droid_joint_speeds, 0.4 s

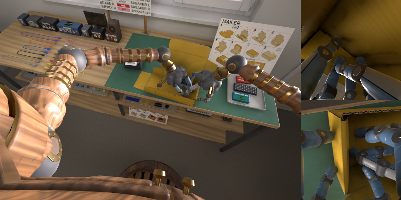R joints 51 68 -99 103 80 -66 12, 658 -106 819, 4 42 -91, 77 57 29, 85, tips 0 -54 178, 51 -2 178, -1 51 178, -56 1 178. L joints 34 69 -102 90 94 -51 -46, 668 -52 794, -5 -58 -81, 8 81 -58, 0, tips 0 -28 160, 32 -5 190, -1 -35 190, -32 -3 189. Torso joints 314. Base. Camera 103 17 1543, 50 14 -86, 26 -97 0

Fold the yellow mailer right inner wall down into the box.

[0.16, -0.11, 0.07, 0.02, 0.20, 0.13, -0.25, 0.77, 0.000, 0.050, -0.009, -0.056, 0.003, -0.016, 0.001, -0.059, -0.017, 0.076, -0.005, -0.016, -0.04, 0.02, -0.01, 0.00, 0.01, 0.03, 0.04, 1.00, 0.000, -0.004, -0.004, 0.000, 0.000, 0.000, 0.000, 0.000, 0.000, 0.000, 0.000, 0.000, -0.004, 0.000, 0.000, 0.000]
